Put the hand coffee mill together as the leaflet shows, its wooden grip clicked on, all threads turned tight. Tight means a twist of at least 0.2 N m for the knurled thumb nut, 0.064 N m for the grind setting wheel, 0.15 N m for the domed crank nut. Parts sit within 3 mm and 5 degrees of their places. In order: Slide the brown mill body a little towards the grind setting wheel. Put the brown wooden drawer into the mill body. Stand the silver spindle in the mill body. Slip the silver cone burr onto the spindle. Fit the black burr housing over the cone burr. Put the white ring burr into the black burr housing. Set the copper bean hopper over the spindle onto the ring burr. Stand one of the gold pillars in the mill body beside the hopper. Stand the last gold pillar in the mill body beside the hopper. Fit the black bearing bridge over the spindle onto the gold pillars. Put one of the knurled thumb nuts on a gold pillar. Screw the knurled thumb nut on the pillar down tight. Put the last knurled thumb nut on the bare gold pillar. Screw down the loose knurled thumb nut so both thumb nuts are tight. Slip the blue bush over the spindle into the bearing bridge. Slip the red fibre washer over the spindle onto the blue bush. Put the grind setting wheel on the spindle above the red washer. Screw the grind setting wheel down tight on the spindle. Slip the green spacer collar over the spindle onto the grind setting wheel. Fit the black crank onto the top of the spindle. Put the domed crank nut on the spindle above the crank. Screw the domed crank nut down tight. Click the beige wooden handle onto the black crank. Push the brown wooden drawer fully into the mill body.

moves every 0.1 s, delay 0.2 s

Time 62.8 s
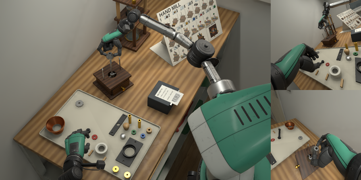C551 R467739493496593464401501512018t516523607i517568608m506545563r490543556l478542551e566719477 L448756392514584553521550416016t515468624i521438625m504438625r487437622l472435609e491754283

hold
R501504499
R501509499
R500515500
R500518501
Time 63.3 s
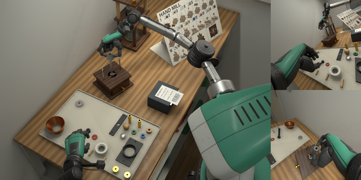C551 R468741493497593465401501511018t516523607i517568608m506545563r490543556l478542551e567720477 L448756392514584553521550416016t515468624i521438625m504438625r487437622l472435609e491754283

R501521500
R501521500
R500522500
R500522500
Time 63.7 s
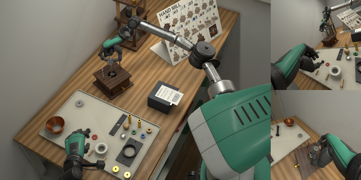C551 R468750493496593465401501511018t516523607i517568608m506545563r490543556l478542551e569723478 L448756392514584553521550416016t515468624i521438625m504438625r487437622l472435609e491754283

R500521500
R501521500
R500521499
R500520499
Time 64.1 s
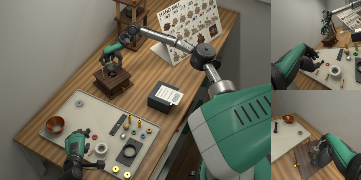C551 R468759493497593465401501512018t516523607i517568608m506545563r490543556l478542551e570726479 L448756392514584553521550416016t515468624i521438625m504438625r487437622l472435609e491754282

R500517500
R501512500
R501506500
hold
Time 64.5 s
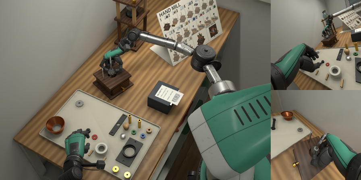C551 R468766493497593465401501512018t516523607i517568608m506545563r490543556l478542551e571728479 L448756392514584553521550416016t515468624i521438625m504438625r487437622l472435609e491754283

R500499500
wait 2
R500500500
R500502500
R500503500
